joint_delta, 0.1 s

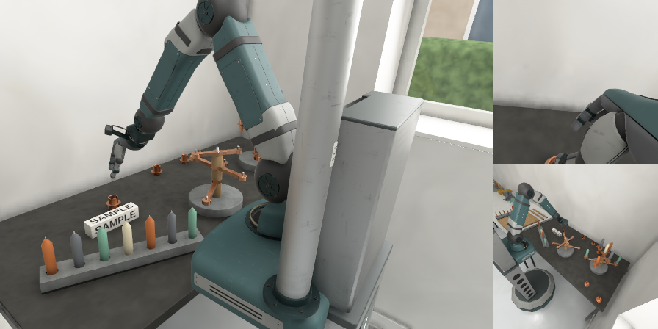R joints 3 25 119 -7 36, 620 1 894, 20 34 -92, 86 -52 0, 25, tips 15 19 124, 15 74 125, 6 43 74. Torso joints 570. Base. Camera -203 561 1342, 49 -78 -40, -83 -55 7

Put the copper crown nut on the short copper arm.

R498507494506474501t500500500i500500500m500500500 B500500500
